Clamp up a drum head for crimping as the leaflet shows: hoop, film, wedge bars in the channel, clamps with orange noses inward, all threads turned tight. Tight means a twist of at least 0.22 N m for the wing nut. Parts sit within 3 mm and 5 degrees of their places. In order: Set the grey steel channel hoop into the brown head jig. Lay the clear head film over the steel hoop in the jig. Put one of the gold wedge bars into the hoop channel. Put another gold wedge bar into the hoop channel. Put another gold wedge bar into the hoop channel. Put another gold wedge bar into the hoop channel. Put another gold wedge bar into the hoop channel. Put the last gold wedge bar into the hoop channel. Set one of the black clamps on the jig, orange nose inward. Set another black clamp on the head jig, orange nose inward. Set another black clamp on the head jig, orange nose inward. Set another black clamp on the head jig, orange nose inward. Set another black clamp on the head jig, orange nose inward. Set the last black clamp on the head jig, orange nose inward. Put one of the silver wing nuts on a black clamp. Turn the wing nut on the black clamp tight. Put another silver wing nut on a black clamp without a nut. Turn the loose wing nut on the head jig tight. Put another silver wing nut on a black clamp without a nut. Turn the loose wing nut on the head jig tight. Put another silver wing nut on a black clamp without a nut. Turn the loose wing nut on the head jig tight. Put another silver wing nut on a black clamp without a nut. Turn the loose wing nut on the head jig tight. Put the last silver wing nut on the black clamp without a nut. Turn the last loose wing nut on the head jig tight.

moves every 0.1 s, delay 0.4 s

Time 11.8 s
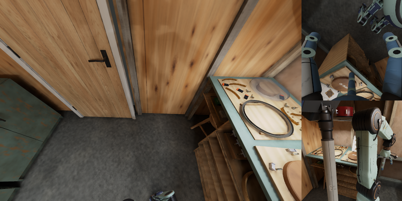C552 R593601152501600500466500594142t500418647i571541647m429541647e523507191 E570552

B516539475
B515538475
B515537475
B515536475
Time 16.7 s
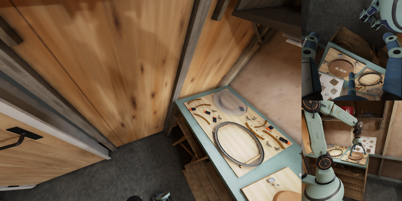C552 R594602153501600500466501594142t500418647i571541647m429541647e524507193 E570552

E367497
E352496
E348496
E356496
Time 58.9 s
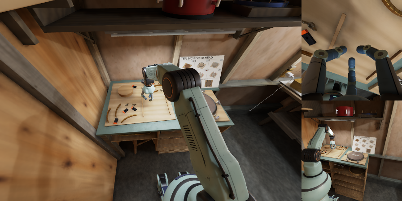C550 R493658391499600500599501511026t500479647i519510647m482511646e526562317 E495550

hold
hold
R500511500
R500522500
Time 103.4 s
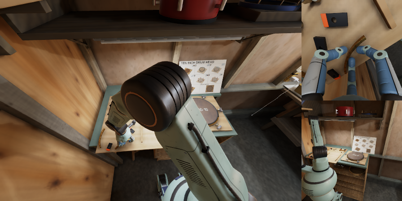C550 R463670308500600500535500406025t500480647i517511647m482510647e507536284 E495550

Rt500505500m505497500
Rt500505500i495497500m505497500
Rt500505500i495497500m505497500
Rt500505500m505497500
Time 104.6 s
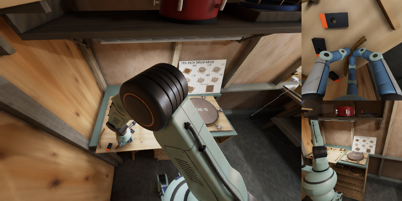C550 R463671308500600500535500406004t500488646i506506644m493506644e506537284 E495550

R501489499
R504475500
R516463505500505500500
R531458510500511500500
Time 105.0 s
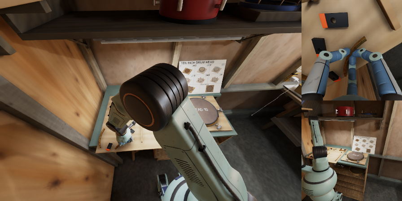C550 R463671308500600500535500406004t500488646i506506644m493506644e506537284 E495550

R544463515500516500500
R552471520499520499500
R555482524499522499500
R556491527500523499500
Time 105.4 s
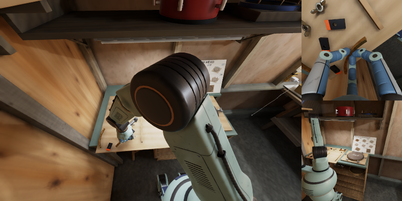C550 R470657310500600500528501404004t500487646i506505644m493506644e517527280 E495550

R557496529500524499500
R559499529500524499500
R560500526501524499500
R560500524501525499500
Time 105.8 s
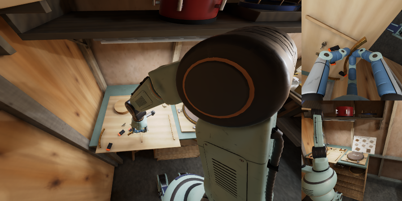C550 R491648319500600500501500400004t500487646i506505644m493506644e529521278 E495550

R561500522500526499500
R562500519500525499500
R563500517500525499500
R563500516500525499500
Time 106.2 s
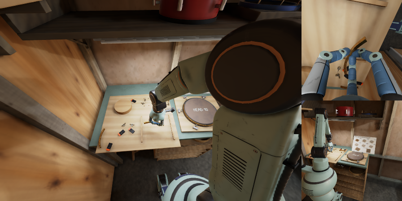C550 R517648330500600500465500406004t500487646i506505644m493506644e541519280 E495550

R563501515501525499500
R564501514501524499500
R564500513500523499500
R564501513500522499500
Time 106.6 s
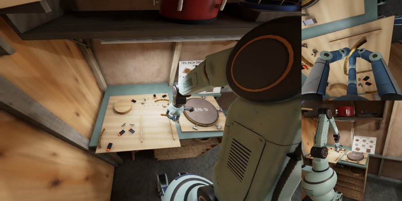C550 R547648340499600499429499430003t500487646i506505644m493506644e553519283 E495550

R564501515500521499500
R563501517500520499500
R563501518500518499500
R562502520500517499500
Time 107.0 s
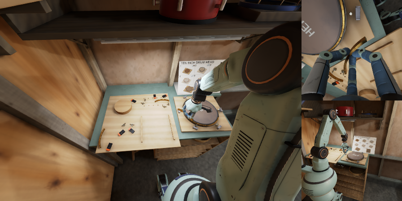C550 R572647345499600500411499455003t500487646i506505644m493506644e561521286 E495550

R562505520500516499500
R562509520500515499500
R560513520501513499500
R555515518501511499500
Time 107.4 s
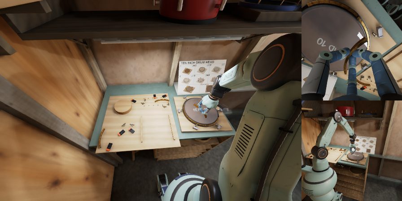C550 R599648352499600500402499482003t500487646i506505644m493506644e572526292 E495550

R543513514500509499500
R529509510500506499500
R514504505
hold
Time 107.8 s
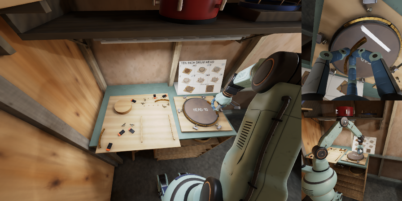C550 R626652361499600500400499504003t500487646i506505644m493506644e586537300 E495550

R500500500501500499500
hold
hold
R499504503494499495500
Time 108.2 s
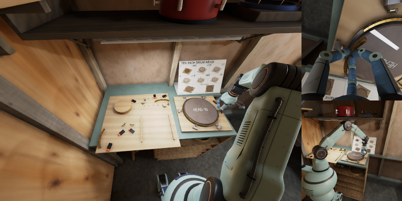C550 R637655364500600500401500511003t500487646i506505644m493506644e594546304 E495550

R498509505489499491500
R497511505490499492500
R498511503494499494500
R499511501497499497500
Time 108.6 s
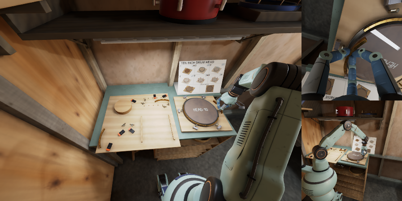C550 R637655364501600499401501511003t500487646i506505644m493506644e594546304 E495550

R499510500499500499500
R500506500
hold
hold
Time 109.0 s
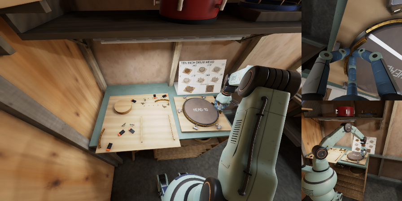C550 R636660365512598487401513509003t500487646i506505644m493506644e592552309 E495550

hold
Rt500507497i496496498m504496498
Rt500502498i502499500m499499500
Rt500496500i508503502m492502502
Rt500494500i510504502m490504502
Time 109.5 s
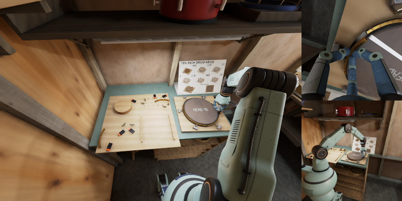C550 R636662365512598486401514509003t500487646i506505644m493506644e592554311 E495550

Rt500494501i510504503m489504503
Rm490504503
Rt500499500i502501501m491504503
hold
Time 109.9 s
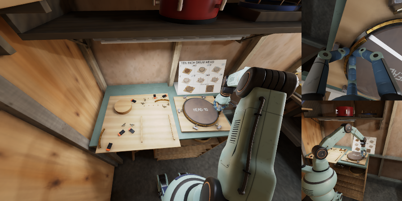C550 R636662365513598486401514509012t500484646i512507645m490507644e592554310 E495550

R500500500m492504504
R500496500m492504504
R500491500m492504504
R500485500
R500485500m503499499
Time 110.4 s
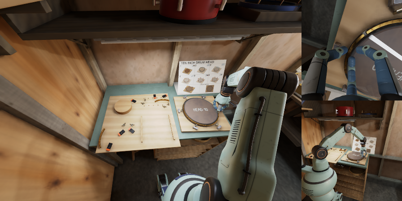C550 R636662365512598486401514509021t500481647i517510647m486508645e592554310 E495550

R500492500m505498498
Rm506497498
hold
hold
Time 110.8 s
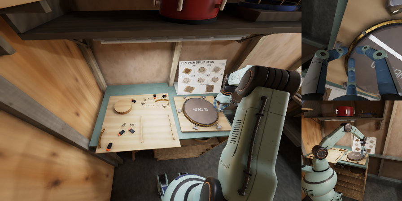C550 R636658365512598486401514509026t500481646i517510647m478512649e591551309 E495550

R498501509500492502500
R497502519501483505500
R496504529502475507500
R495504535503469508500
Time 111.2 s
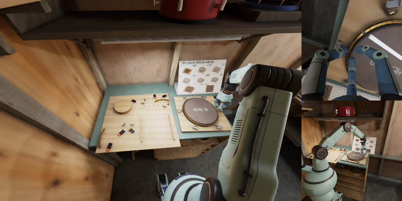C550 R636656365512598486401514509023t500481646i517510647m483510647e591551309 E495550

R494504538503466507500
R494504538504466507500
R495507533505471506500
R496510525504477504500
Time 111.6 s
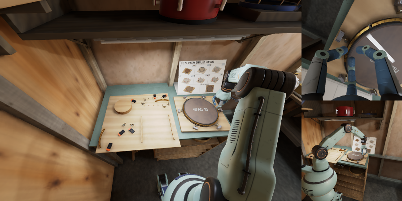C550 R634657375508599491402506480022t500481646i517510647m484509647e592558313 E495550

R498514513503487502500
R499516503
R501511499501501500500
R502504498500502500500
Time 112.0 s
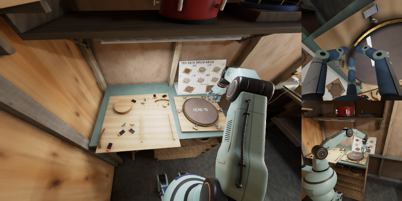C550 R632659389502600497419500441022t500481646i517510647m484509647e594568317 E495550

R502501497500503500500
R502500498
R502500499500501500500
R501500499
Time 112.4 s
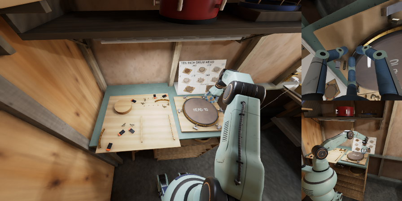C550 R631664392500600500426500432022t500481646i517510647m484509647e595574319 E495550

R499497500
R499493501500499500500
R500485500500500500500
R501479499
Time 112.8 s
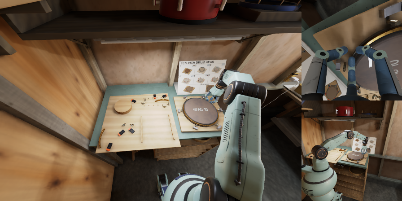C550 R632665392500600500424500435022t500481646i517510647m484509647e595574318 E495550

R501485499
hold
hold
hold
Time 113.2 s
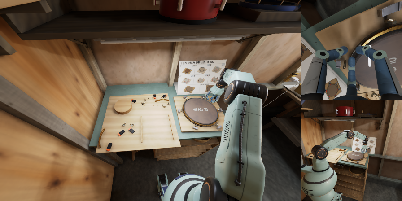C550 R632661392500600500425500434022t500481646i516510647m484509647e595572318 E495550

R498507502500498500500
R497513504500497500500
R498516503
R500515501
R501511498500501500500
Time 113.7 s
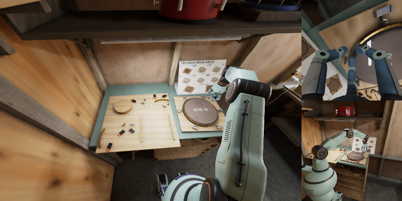C550 R632657391500600500424500435022t500481646i516510647m484509647e594570317 E495550

hold
R502500498500502500500
R502500498500502500500
hold
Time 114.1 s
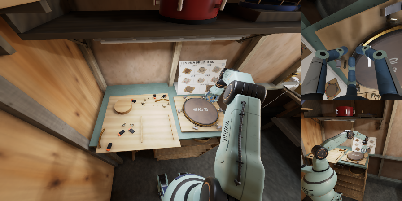C550 R631664392500600500426500433022t500481646i516510647m484509647e595574319 E495550

R500499499500501500500
R500497500500500500500
R499493501
R500485500
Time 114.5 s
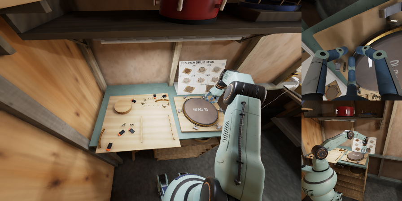C550 R632665392500600500424500435022t500481646i516510647m484509647e595574318 E495550

R501479499
R501485499500501500500
hold
hold
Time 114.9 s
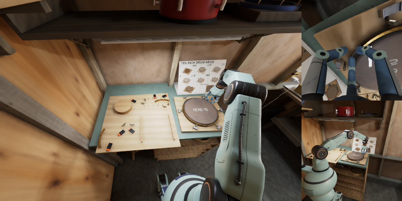C550 R632662392500600500424500435022t500481646i516510647m484509647e595572318 E495550

hold
hold
R497489499500501500500
R491479497500505500500
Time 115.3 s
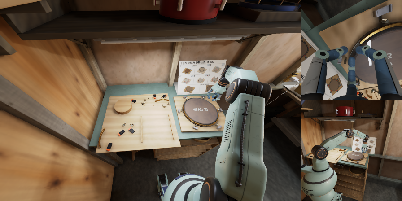C550 R632657391500600500424500435022t500481646i516510647m484509647e595570317 E495550

R473482491500517500500
R454491484500528500500t500499500i501501500m499501500
R443498481500534500500
R441501479500536500500t500499500
R441503479499535500500i501500500
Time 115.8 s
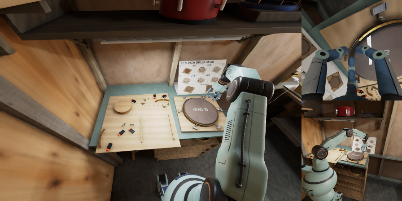C550 R631653391500600500422500438022t500481646i516510647m484509647e593566316 E495550

R441503479499534501500
R441503480500534501500
R441502479500534501500
R441502479499533501500
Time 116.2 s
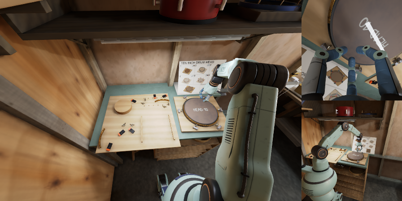C550 R605651382500600501401500488024t500480647i517510647m483510647e577544309 E495550

R441502480499532501500
R441502480500531501500
R441501480500530502500
R441501479500530502500
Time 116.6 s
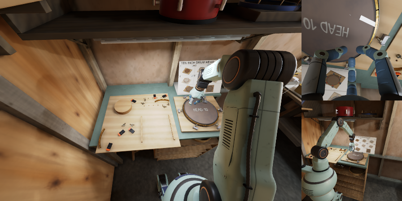C550 R582653374500600502405500532024t500480647i518510647m483510647e568537305 E495550

R442501479499530501500
R441500480499529501500
R441500480500528502500
R441500480500528502500
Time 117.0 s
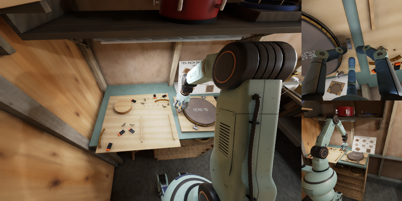C550 R555653365499600502431498572024t500480647i518510647m483510647e556531300 E495550

R442500480500528502500
R441500480500528502500
R441500481499527502500
R441501481499527502500
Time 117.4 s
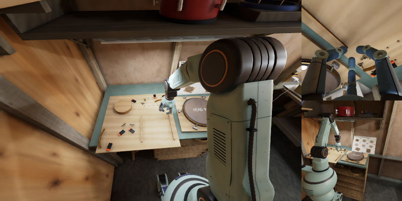C550 R529654356499600502468497595024t500480647i518510647m483510647e545528296 E495550

R442501480500528502500
R441500480500529502500
R441500480500529502500
R441500481500529502500
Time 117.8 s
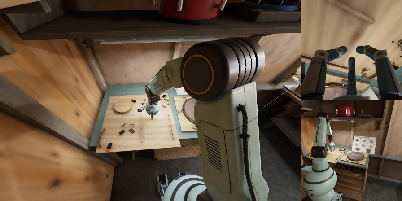C550 R500654346498600503514497599024t500480647i518510647m483510647e531529292 E495550

R441501480499530503500
R441503480499531503500
R441505480499531503500
R441507480500532503500
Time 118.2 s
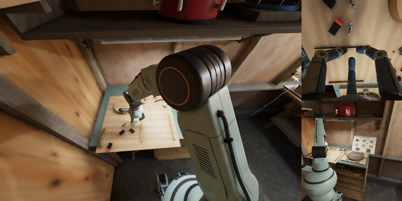C550 R473653336497600505555498584024t500480647i518510647m483510647e518532288 E495550

R442509481500532503500
R444511481499532503500
R449512483499530503500
R460511486499524502500
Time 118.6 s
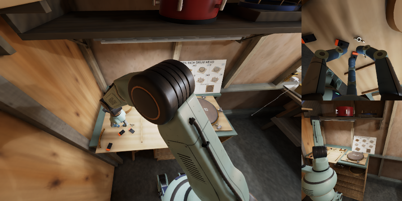C550 R450655328496600505583501555024t500480647i518510647m483510647e508537286 E495550

R473508491500516502500
R487504496500508502500
R496501499
hold
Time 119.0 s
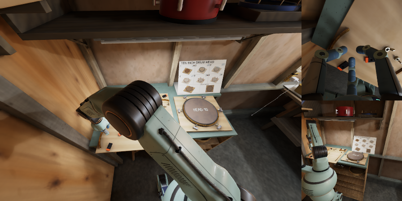C550 R426659320495600506599505511024t500480647i518510647m483510647e493549283 E495550

R500500500500500500500
hold
R500501500
R499511500
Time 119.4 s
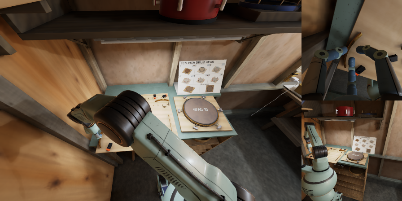C550 R418661317494600506600506495024t500480647i518510647m483510647e489553282 E495550

R498521500
R498522501
R499518500
R500510500
hold
Rt500505500i495497500m504498500
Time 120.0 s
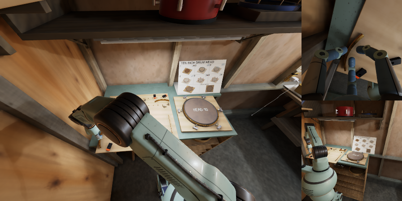C550 R418666317494600506600506495024t500480647i518510647m483510647e487556283 E495550

hold
Rt500505500i495497500m504498500
R500502500t500505500i495497499m503498500
Rt500505500i495497499m503498500
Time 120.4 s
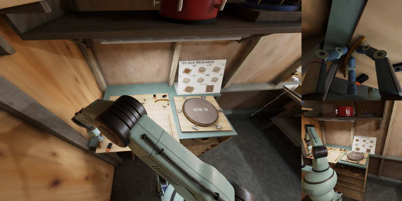C550 R417670317494600506600506495024t500480647i518510647m483510646e486559283 E495550

Rt500501500i496498500m503498501
Rt500499500m503498501
Rt500504498i497498498m501498499
Rt500508497i494496496m505497497
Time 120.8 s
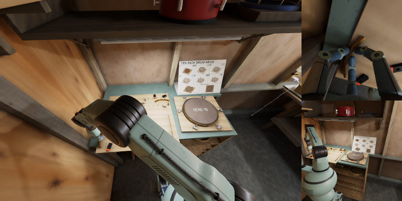C550 R417671317494600506600506495013t500485647i513507647m487508646e486559283 E495550

Rt500511495i491494493m508495494
Rt500510495i492494494
Ri493493495m507494495
Rt500509496m506494496
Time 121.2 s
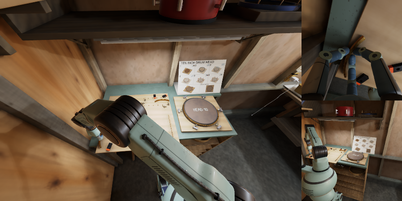C550 R417670317494600506600506495009t500485647i509506647m490506647e486559283 E495550

hold
hold
R500489500
R503475501500498500500
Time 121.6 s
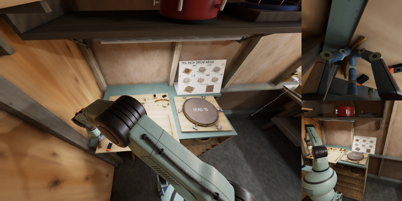C550 R417671317494600506600506495004t500488646i506506644m493507644e486559283 E495550

R514463507501489499500
R528458514501478498500
R541462520500467497500
R550471524500460496500
R555482526501456496500
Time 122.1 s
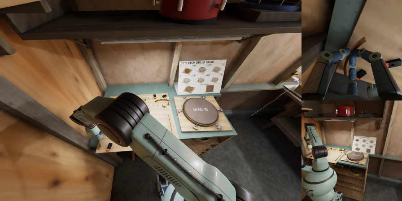C550 R420661319494600506600506502003t500488647i506506644m493506644e490552283 E495550

R556491526501455496500
R558497527500454496500
R558499527500454496500
R557500527500454497500
